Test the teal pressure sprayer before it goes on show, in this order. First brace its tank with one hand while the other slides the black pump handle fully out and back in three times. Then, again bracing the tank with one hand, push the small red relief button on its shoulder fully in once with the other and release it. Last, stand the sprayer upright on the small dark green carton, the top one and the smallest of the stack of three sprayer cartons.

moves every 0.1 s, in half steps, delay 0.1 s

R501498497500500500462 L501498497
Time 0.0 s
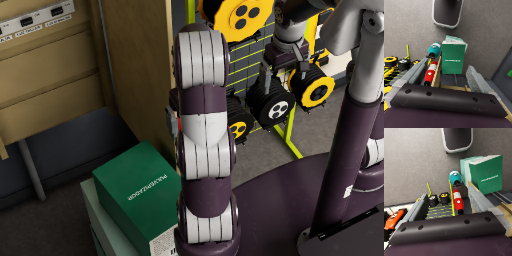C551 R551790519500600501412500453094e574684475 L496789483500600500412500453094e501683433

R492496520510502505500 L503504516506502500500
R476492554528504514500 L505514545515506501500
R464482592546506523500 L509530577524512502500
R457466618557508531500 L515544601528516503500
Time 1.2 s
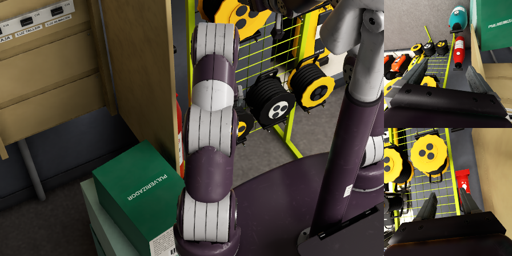C551 R532766581461549578412505453056e573690486 L514826532504590544401508492094e508711469

R442500528538444487500 L562584547532518502500
R441510507533442487500 L551562544537504498500
R441524486528438484500 L533542542542494499500
R446536470522436484500 L517524539542486500500
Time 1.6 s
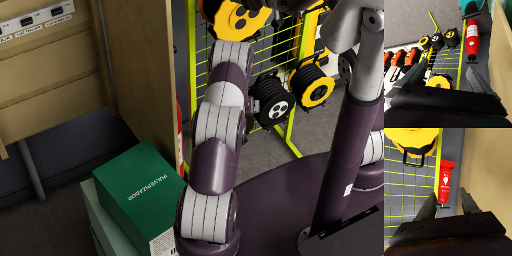C551 R520767586436535568438529427056e572697498 L526842543507577563400507502094e516732478

R463558460514438480500 L499496536543480502500
R485582456509442472500 L487468536546474506500
R506598454507446464500 L472440530549468509500
R523606454506448460500 L460416524551464512500
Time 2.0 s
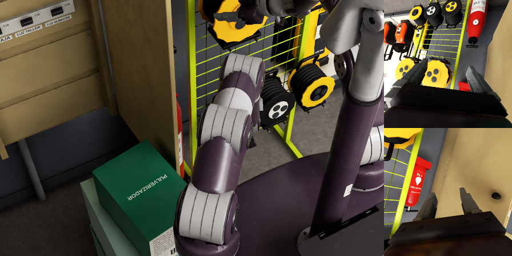C551 R514781579419543540480544413056e573706507 L525840551493554584401505489094e523743479

R537610454503450459500 L452414508545460514500
R548610454503450459500 L450430489535460516500
R552596461502456463500 L458456476522464514500
R549578469502466468500 L469482470509470508500
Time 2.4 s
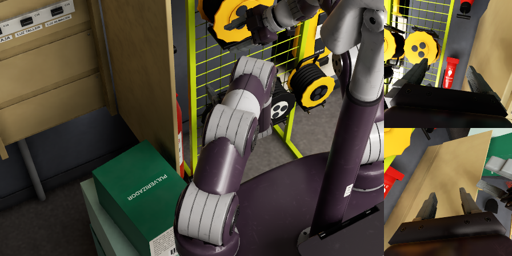C551 R522805570426566513526546415056e574715515 L515825552466528590407502464094e528744477

R533546480501480478500 L483498476501482502500
hold
R500502494499498498500 L496500493501496502500
hold
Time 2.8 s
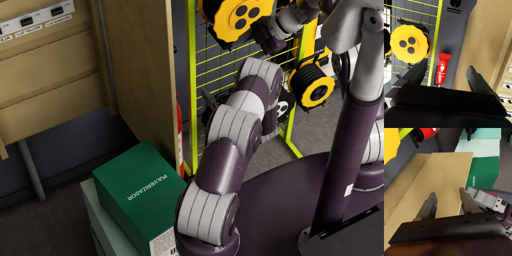C551 R528814567433574504542542420056e575720518 L513824549456526586411500454094e531744476

R499498498
hold
hold
R498496494 L499496496
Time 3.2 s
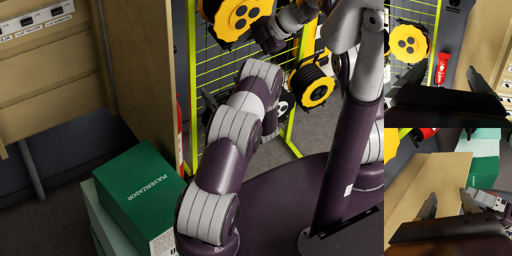C551 R528814567433574504542542420056e575720519 L513825549455526585412500453094e531745477

R497494492 L498494494
hold
hold
hold
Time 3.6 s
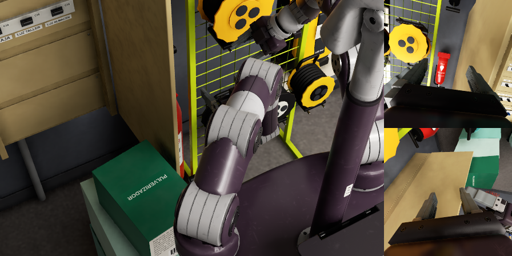C551 R528813567433574504542542420056e575719518 L512824548455526585412500453094e531744476

hold
R499500496 L499502498
R499506496e499508503 L499506496e498510501
R499514496e499516503 L499512496e497516499
R499520496e500524500 L499520498e498522501
R499526496e500532500 L499528498e498530501
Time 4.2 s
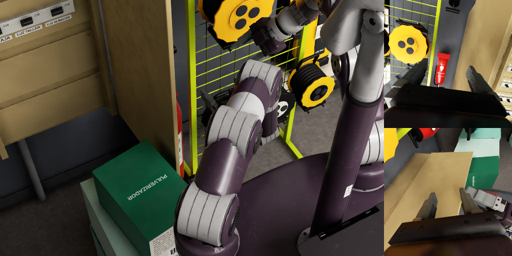C551 R528815567433574504542542420056e575721519 L512826548455526585412500453094e531746476

R499532498e500536500 L499532496e498534501
R499538498e499540503 L499536498e498538501
R499544496e499544504 L499544498e499546503
R499542496e499544504 L499544496e501546502
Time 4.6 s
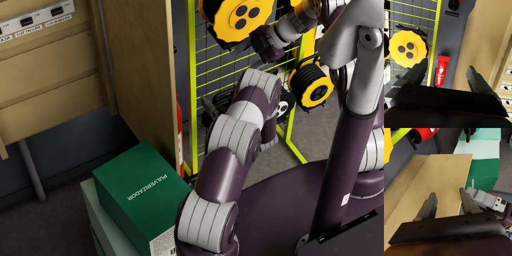C551 R528822567433574504542542420056e575728519 L512833548455526585412500453094e531753476

R499536498e499540503 L499536496e500538500
R499532498e500536500 L501530497e498532501
R499532496e500536500 L499532498e498534501
R499532496e500536500 L499532496e498536501
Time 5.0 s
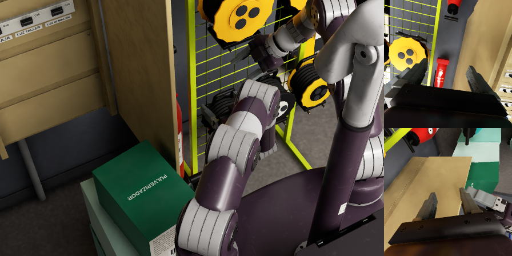C551 R528831567433574504542542420056e575736519 L512842548455526585412500453094e532762477

R499532496e500536500 L499532496e498534501
R499532498e500536500 L499532498e500534500
R501532497e501536502 L499532498e498536501
R501530497e500534500 L499532496e498534501
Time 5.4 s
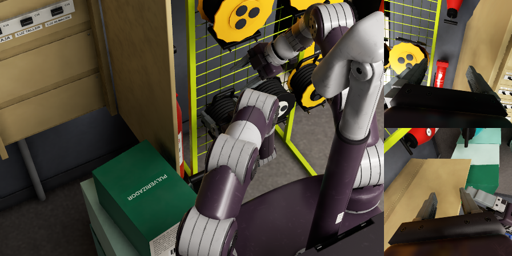C551 R528838567433574504542542420056e575744519 L512849548455526585412500453094e531769477

R499532496e500536500 L499532496e498534501
R499534496e498538501 L499534498e498536501
R499536496e499540503 L499536498e498538501
R499532498e501536502 L499532498e500534500
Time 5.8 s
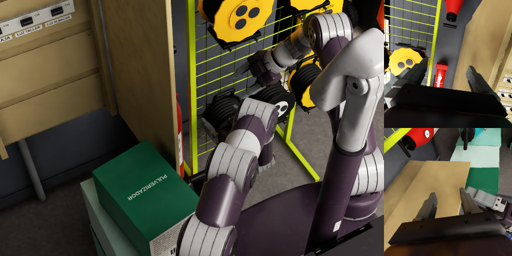C551 R528846567433574504542542420056e575751519 L512857548455526585412500453094e531777477

R499530498e500534500 L499530498e500532500
R499530496e500534500 L499530498e500532500
R499530496e500534500 L499530496e498532501
R499532498e499536503 L499532496e500534500
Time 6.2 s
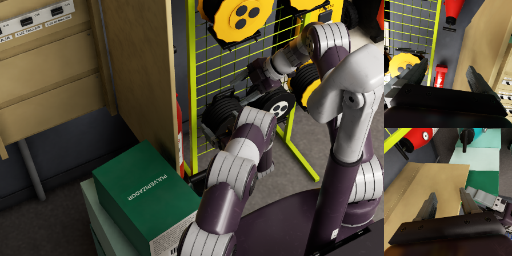C551 R528853567433574504542542420056e575758519 L512864548455526585412500453094e531784477

R499530498e501534502 L499530496e500532500
R499528498e500532500 L499528498e500530500
R499530496e500534500 L501530497e500532500
R499530496e500534500 L499530498e500534500
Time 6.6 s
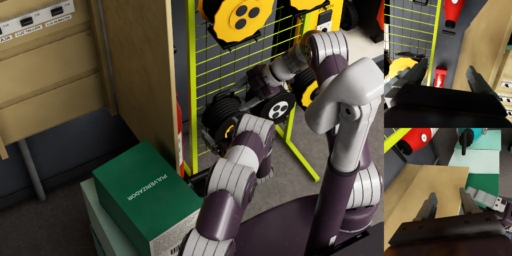C551 R528860567433574504542542420056e575765519 L512871548455526585412500453094e531791477

R499530498e500534500 L499530498e498534501
R499530498e500534500 L499530498e498532501
R499534498e501536502 L499534496e500536500
R499530498e500534500 L499530496e498532501
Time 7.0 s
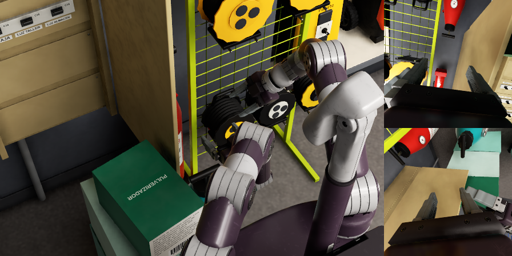C551 R528867567433574504542542420056e575772519 L512878548455526585412500453094e531798477

R499532498e500536500 L499532498e498534501
R499532496e500536500 L499532498e498534501
R499534496e501536502 L499536498e498538501
R499528498e500532500 L499530498e500532500
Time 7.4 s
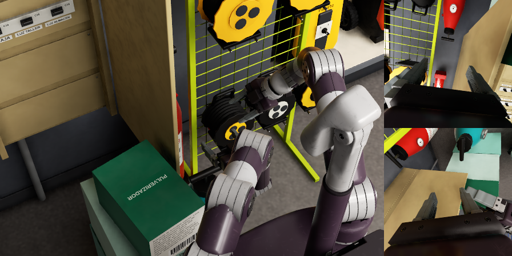C551 R528874567433574504542542420056e575780519 L512885548455526585412500453094e531805477

R499530498e500534500 L499530498e500532500
R501530497e500534500 L499530498e500532500
R501530496e500534500 L499530498e500532500
R499530498e500534500 L499530498e500532500
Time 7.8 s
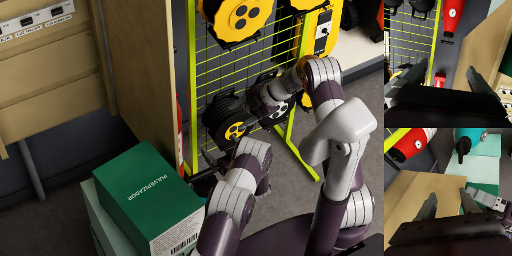C551 R528881567433574504542542420056e575787519 L512892548455526585412500453094e531812477

R499532498e499536503 L499532496e498536501
R499530498e499534503 L499532496e500534500
R499528498e500532500 L499528498e500530500
R499530496e500534500 L501528497e500532500
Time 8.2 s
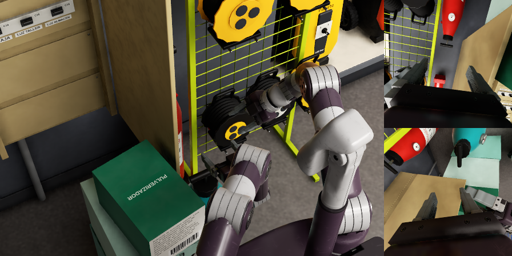C551 R528888567433574504542542420056e575793519 L512899548455526585412500453094e531819477

R499530496e500534500 L499530498e500532500
R499530498e500534500 L499532498e498534501
R499532498e501536502 L499532498e498534501
R499530498e500534500 L499530498e500532500
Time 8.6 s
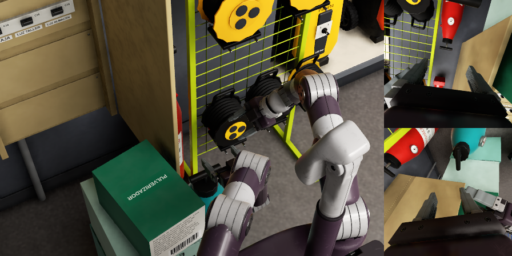C551 R528895567433574504542542420056e575800519 L512906548455526585412500453094e531826476

R499532498e498536501 L499532498e498534501
R499530498e500534500 L499532498e498534501
R499532498e500536500 L499532498e498534501
R499534498e501538502 L499534498e500536500
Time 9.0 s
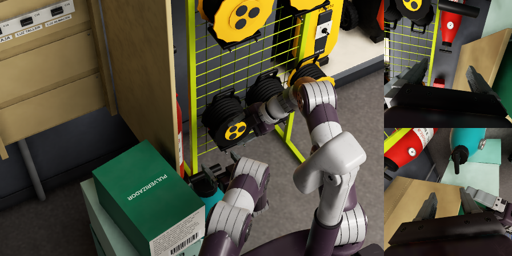C551 R528902567433574504542542420056e575807519 L512913548455526585412500453094e531833476

R499534498e500538500 L499532498e498536501
R499530498e500534500 L499530498e500532500
R499526498e500532500 L499528498e500530500
R499522498e499528498 L499522498e500526500
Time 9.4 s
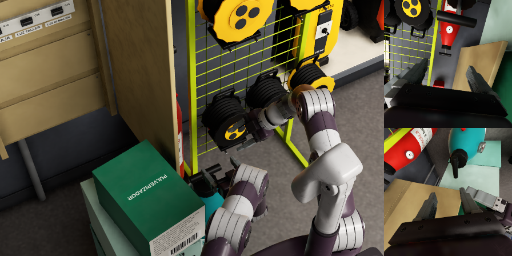C551 R528909567433574504542542420056e575815519 L512920548455526585412500453094e531840476

R499516498e501522496 L499516498e497518499
R499508496 L499508498
L499502498
hold
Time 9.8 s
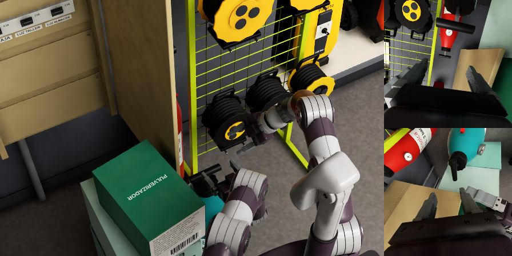C551 R528913567433574504542542420056e575819518 L512924548455526585412500453094e531844476

hold
hold
hold
R499504498e501508502 L499504498e498508501
R499518498e500522500 L499518498e498520501
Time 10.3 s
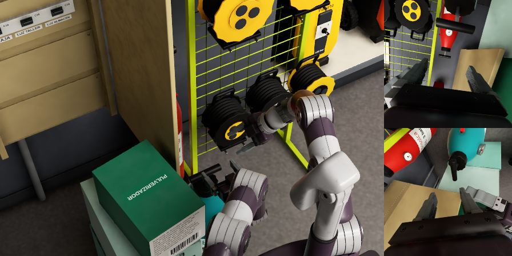C551 R528913567433574504542542420056e575819518 L512924548455526585412500453094e531844476

R499534498e499536503 L499534498e498536501
R499544498e499544504 L499546498e501546502
R499542498e499542504 L499542498e501542502
R501534497e501536502 L499534496e501536502
